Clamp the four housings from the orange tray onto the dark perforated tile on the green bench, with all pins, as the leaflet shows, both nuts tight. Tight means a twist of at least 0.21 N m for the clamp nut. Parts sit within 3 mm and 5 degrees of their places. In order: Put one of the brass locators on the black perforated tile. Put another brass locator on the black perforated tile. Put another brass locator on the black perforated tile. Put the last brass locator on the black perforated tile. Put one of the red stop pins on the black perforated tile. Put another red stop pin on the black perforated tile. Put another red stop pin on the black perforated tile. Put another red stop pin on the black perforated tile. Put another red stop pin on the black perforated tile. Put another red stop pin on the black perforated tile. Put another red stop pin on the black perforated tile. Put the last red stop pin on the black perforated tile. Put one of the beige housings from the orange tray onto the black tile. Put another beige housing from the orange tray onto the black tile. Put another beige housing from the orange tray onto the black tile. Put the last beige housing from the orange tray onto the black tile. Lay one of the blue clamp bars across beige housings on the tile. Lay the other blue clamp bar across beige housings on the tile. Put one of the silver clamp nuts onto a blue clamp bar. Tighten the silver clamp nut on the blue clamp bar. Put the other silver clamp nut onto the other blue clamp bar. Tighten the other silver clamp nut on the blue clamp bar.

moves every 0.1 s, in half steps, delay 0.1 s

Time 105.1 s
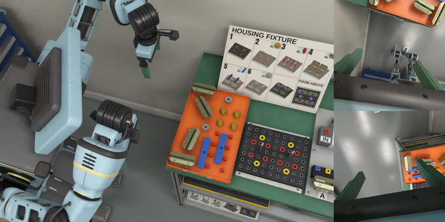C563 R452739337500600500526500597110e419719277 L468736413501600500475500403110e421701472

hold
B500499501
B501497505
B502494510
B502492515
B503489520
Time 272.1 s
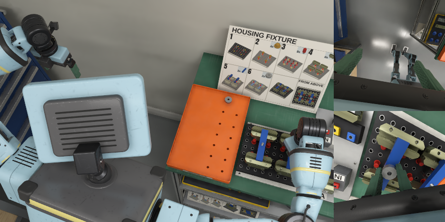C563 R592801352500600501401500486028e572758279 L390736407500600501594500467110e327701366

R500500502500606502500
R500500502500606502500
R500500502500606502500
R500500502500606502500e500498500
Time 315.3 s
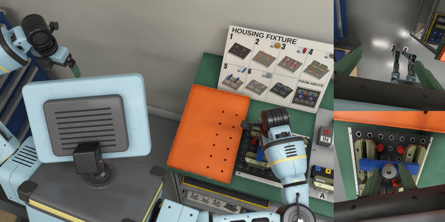C563 R566800361500600500478500597038e572758285 L390736407500600501594500467110e327701366

R500500500500392500500
R500500500500394500500e501496496
R500500500500396500500
R500500500500396500500
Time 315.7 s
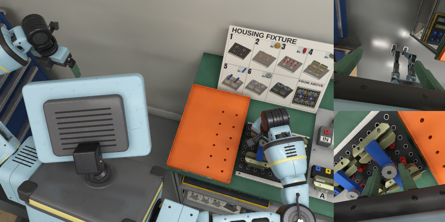C563 R566800361500600500414500551038e572758285 L390736407500600501594500467110e327701366

R500500500500394500500
R500500500500394500500
R500500500500394500500e500496498
R500500500500394500500
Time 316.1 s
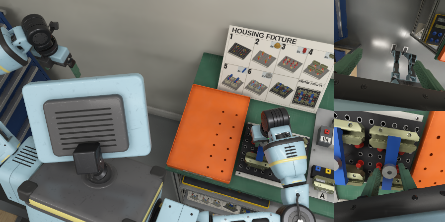C563 R566800361500600500404500472038e572758285 L390736407500600501594500467110e327701366

R500500500500396500500
R500502500500394500500
R500500500500394500500
R500500500500396500500e500496498
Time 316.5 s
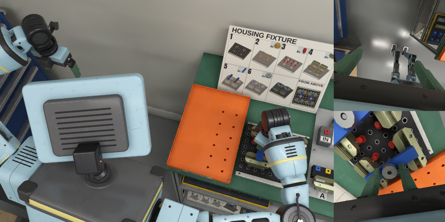C563 R566800361499600500453500412038e572759285 L390736407500600501594500467110e327701366

R500500500500396500500
R500500500500394498500
R500500500500394500500
R500500500500392500500
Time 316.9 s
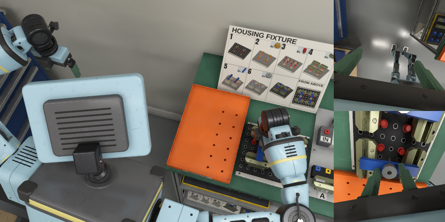C563 R566800361500600500531500405038e572758286 L390736407500600501594500467110e327701366

R500500500502394500500e500494498
R500500500502396500500
R500498500500398500500
R500500500500430500500
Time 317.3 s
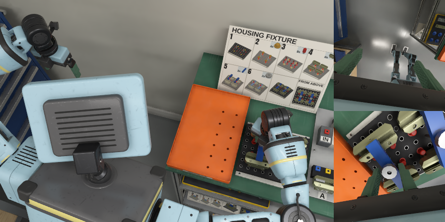C563 R566800361500600500589500455038e572758285 L390736407500600501594500467110e327701366

R500500500500472500500
hold
R500500500500500500462
hold
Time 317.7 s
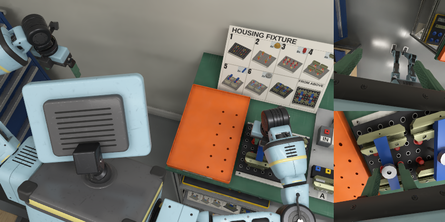C563 R566800361500600500594500467037e572758285 L390736407500600501594500467110e327701366

hold
hold
R500500500500504500500
R500500500500536500500
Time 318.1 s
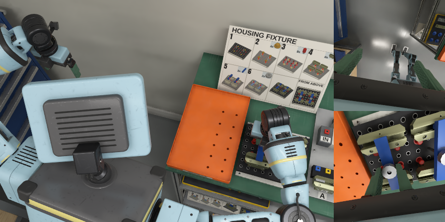C563 R566800361500600500594500466028e572758285 L390736407500600501594500467110e327701366

R500500500500578500500
R500502500500600500500e500498498
R500502500500604500500
R500502500500606500500
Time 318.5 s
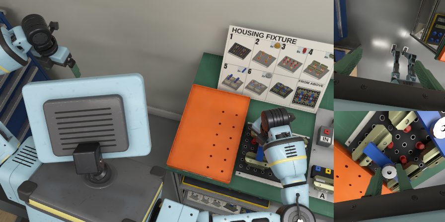C563 R566800361500600500551500414028e572758285 L390736407500600501594500467110e327701366

R500500500500606500500
R500500500500606500500e500496498
R500500500500606500500
R500500500500606500500
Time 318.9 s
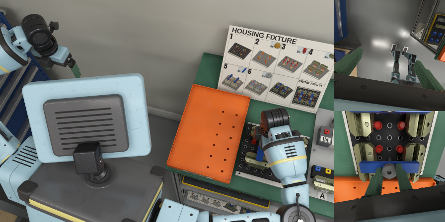C563 R566800361500600500474500403028e572758285 L390736407500600501594500467110e327701366

R502500500500606500500
R500502500500604500500e500498498
R500502500500608500500
R500502500500606500500
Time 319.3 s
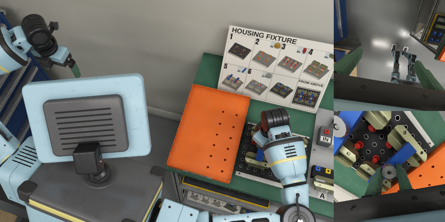C563 R566800361500600500412500453028e572758285 L390736407500600501594500467110e327701366

R500502500500604500500
R502500500500606500500e500498498
R502500500500606500500
R502500500500608500500
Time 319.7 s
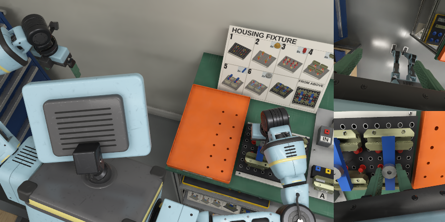C563 R566800361500600500405500531028e572758285 L390736407500600501594500467110e327701366

R500500500500606500500
R500500500500606500500e500496498
R500500500500604500500
R502502500500604500500
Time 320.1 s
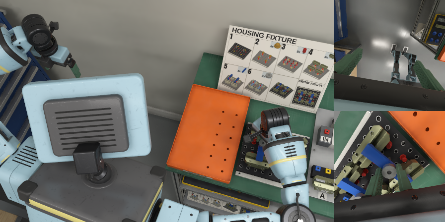C563 R566801361500600500456500590028e572758285 L390736407500600501594500467110e327701366

R502502500500606500500
R502502500500606500500e500498498
R500502500500604500500
R500502500500608500500
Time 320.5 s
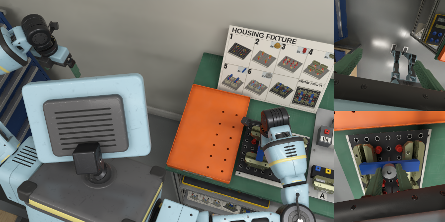C563 R566801361500600500534500594028e572758285 L390736407500600501594500467110e327701366

R500500500500604500500
R500500500500568500500
R502500500500526500500
hold
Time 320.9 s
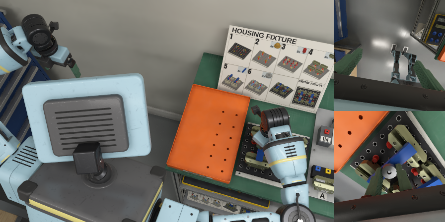C563 R566801361500600500576500565028e572758285 L390736407500600501594500467110e327701366

hold
R500500500500500500515
R500500500500500500510e501492496
hold
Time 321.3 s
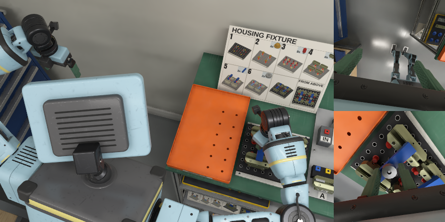C563 R566801361500600500576500565038e572758285 L390736407500600501594500467110e327701366

R500500500
R500500500500482500500
R500500500500442500500
R500500500500408500500
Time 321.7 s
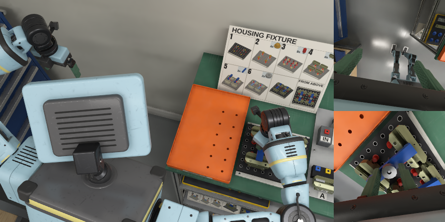C563 R566801361500600500562500579038e572758285 L390736407500600501594500467110e327701366

R500500500500396500500
R500500500500394500500
R500500500500396500500e500498498
R500502500500394500500
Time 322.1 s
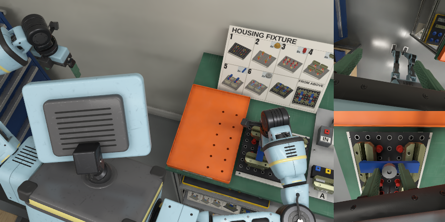C563 R566801361500600500487500599038e572758285 L390736407500600501594500467110e327701366

R500500500500394500500
R500500500500396500500
R500500500500396500500e500496498
R500500500500394500500
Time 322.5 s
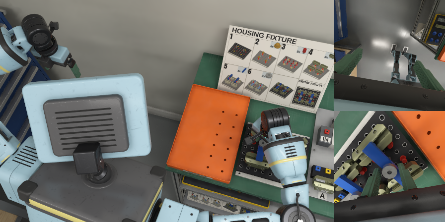C563 R566801361500600500420500560038e572758285 L390736407500600501594500467110e327701366

R500500500500394500500
R500500500500394500500
R500500500500394500500
R500500500500394500500e500496498
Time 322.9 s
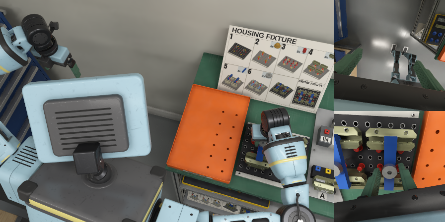C563 R566801361500600500402500483038e572758285 L390736407500600501594500467110e327701366

R500500500500394500500
R500500500500396500500
R500500500500396500500
R500500500500394500500
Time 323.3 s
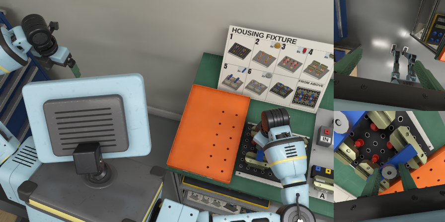C563 R566801361499600500444500417038e572758285 L390736407500600501594500467110e327701366

R500500500500394500500e500496498
R500500500500396500500
R500500500502394500500
R500500500502394500500
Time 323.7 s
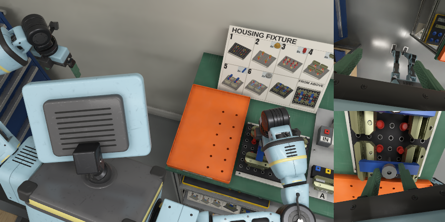C563 R566801361499600500521500402038e572758285 L390736407500600501594500467110e327701366

R502500500500394500500
R500500500500394500500e500496500
R500500502500396500500
R500500500500410500500
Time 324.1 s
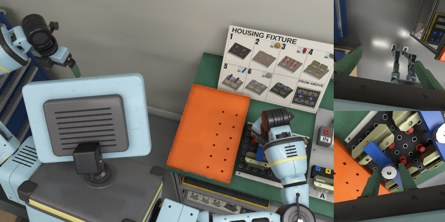C563 R566801361499600500585500447038e572758285 L390736407500600501594500467110e327701366

R500502500500452500500
R500500500
hold
R500500500500500500462
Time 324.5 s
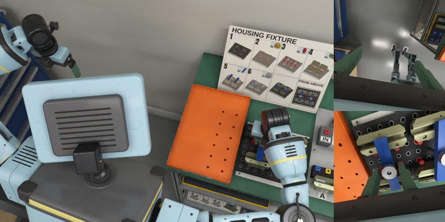C563 R566801361500600500594500466038e572758286 L390736407500600501594500467110e327701366

hold
hold
hold
R500500500500516500500
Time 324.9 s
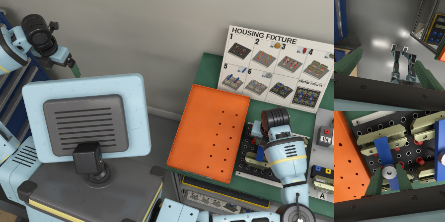C563 R566801361499600500594500467028e572758286 L390736407500600501594500467110e327701366

R500500500500558500500
R500500500500592500500e501496496
R500500500500604500500
R500500500500604500500
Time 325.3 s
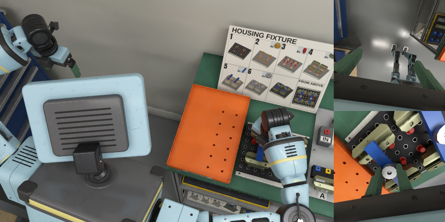C563 R566801361499600500560500420028e572758285 L390736407500600501594500467110e327701366

R500500500500606500500
R500500500500606500500
R500500500500606500500e500496498
R500500500500604500500
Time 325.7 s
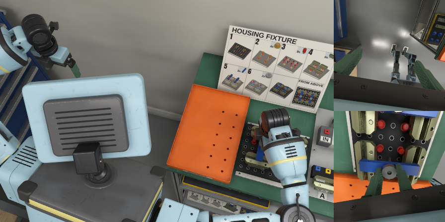C563 R566801361499600500483500402028e572758285 L390736407500600501594500467110e327701366

R500500500498604500500
R500500500498606500500
R500500500500606500500e500498498
R500500500500606500500
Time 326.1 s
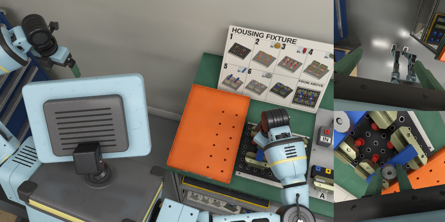C563 R566801361500600500417500444028e572758285 L390736407500600501594500467110e327701366

R500500500498606500500
R500500500500606500500
R500500500500606500500e500496498
R502500500500608500500
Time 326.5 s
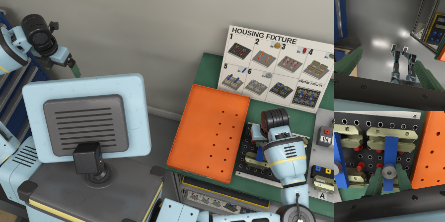C563 R566801361500600500402500521028e572758285 L390736407500600501594500467110e327701366

R502500500500604500500
R502500500500604500500
R502500500500606500500e500498498
R502500500500608500500
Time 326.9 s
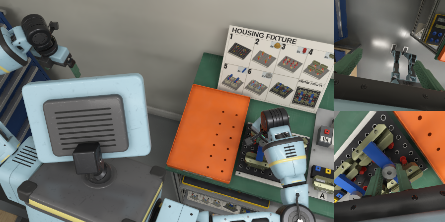C563 R566801361500600500447500585028e572758285 L390736407500600501594500467110e327701366

R502500500500604500500
R502500500500606500500
R502500500500606500500e500496498
R502500500500606500500
